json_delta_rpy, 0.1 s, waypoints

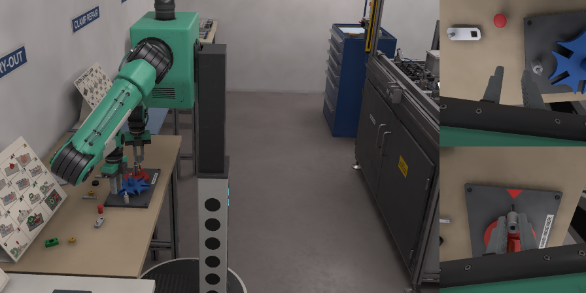R 215 -118 81, 0 0 -100, -97 -26 0, 17. L 235 185 102, 0 0 -100, -27 -96 0, 27. Base. Camera -230 1693 1009, 4 -90 -43, -100 -5 1

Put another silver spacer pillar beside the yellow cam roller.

{"right": {"position": {"x": -0.3, "y": -1.5, "z": -26.2}, "rotation": {"roll": 0.2, "pitch": -0.1, "yaw": 0.4}, "grip": 0.00}, "left": {"position": {"x": -1.0, "y": -0.6, "z": -0.5}, "rotation": {"roll": 0.2, "pitch": 0.3, "yaw": 0.0}}, "base": {"forward": 0.1, "left": -0.5, "turn_left": 0.0}}
